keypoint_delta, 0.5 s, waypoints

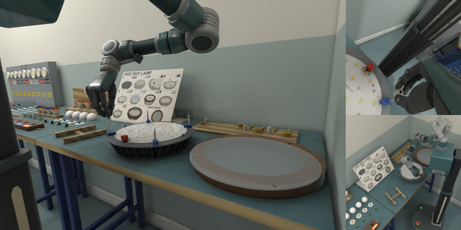R -219 119 645, 1 100 0, -31 0 -95, 5, tips 15 34 124, 24 55 125, 6 52 125, -10 42 56, -22 42 51. Base. Camera 249, -1 21 98, 100 5 0

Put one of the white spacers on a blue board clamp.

R500507510491501493494500502t501508498i499496499m500497499r500500500l500499501
